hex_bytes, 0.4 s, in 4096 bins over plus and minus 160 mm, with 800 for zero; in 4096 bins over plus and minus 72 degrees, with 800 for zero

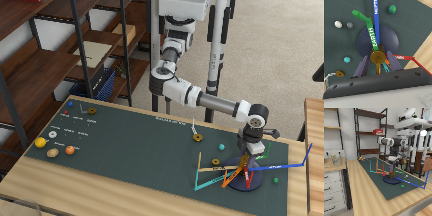R 319 984 816, -1 100 0, 28 0 -96, 51. Base. Camera 1086, 0 66 75, 100 0 0

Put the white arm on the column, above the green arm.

8007FF7A880080080081E800800800
